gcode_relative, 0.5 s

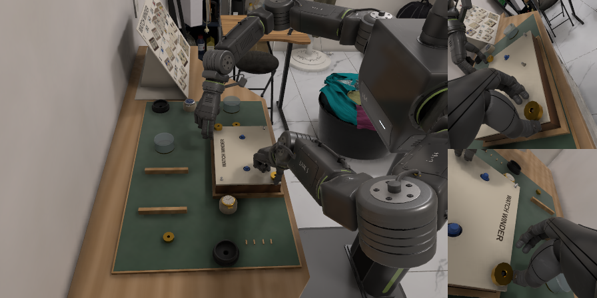R 523 -122 887, 0 0 -100, 35 94 0, 31, tips 6 18 104, 20 62 105, 5 62 105, -9 34 56, -18 33 50. L 375 58 886, -1 0 -100, -34 94 0, 36, tips 15 -14 105, 20 -62 105, 5 -62 105, -8 -34 55, -18 -32 50. Base. Camera 552 684 1539, -6 -74 -67, -100 6 3

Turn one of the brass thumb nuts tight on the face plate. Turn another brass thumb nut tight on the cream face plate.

T1 G91 G1 X-20.8 Y17.2 Z-0.1 A0.1 B0.0 C0.0 S33.5
T1 M100 (thumb) 9.2 1.9 0.9
T1 M100 (index) -0.7 -1.3 -0.7
T2 G91 G1 X-14.3 Y-30.5 Z0.0 A0.1 B0.0 C0.0 S32.8
T2 M100 (thumb) -2.6 -3.2 -0.7
M100 (base) 0.8 -0.3 -0.1
